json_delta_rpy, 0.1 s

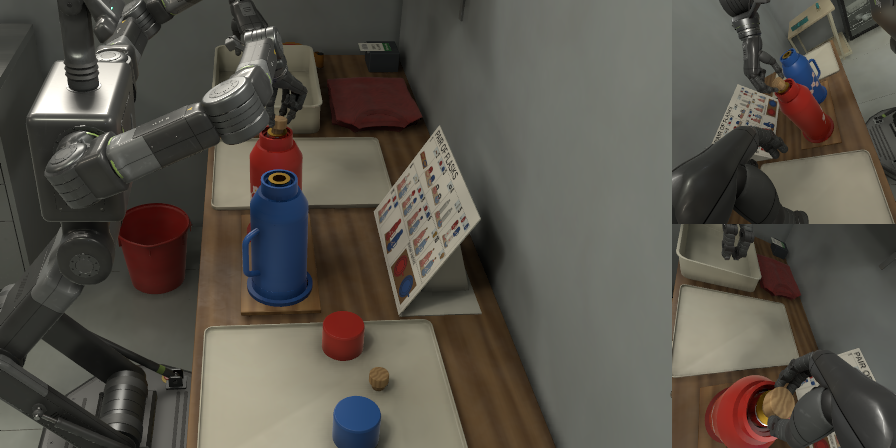R 400 124 337, -11 -10 -99, 64 76 -15, 31, tips 15 23 124, 25 69 125, 5 70 125, -10 43 56, -22 41 51. L 325 405 370, 0 0 -100, -43 90 0, 76, tips 15 -1 124, 24 -92 125, 7 -93 125, -10 -40 65, -21 -39 60. Base. Camera 341 -1526 1181, 10 82 -57, 99 -10 4

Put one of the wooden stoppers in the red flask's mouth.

{"right": {"position": {"x": -1.3, "y": -0.4, "z": 0.2}, "rotation": {"roll": 2.0, "pitch": -1.7, "yaw": -0.1}, "grip": 0.17}, "left": {"position": {"x": -0.4, "y": 0.0, "z": 0.1}}}
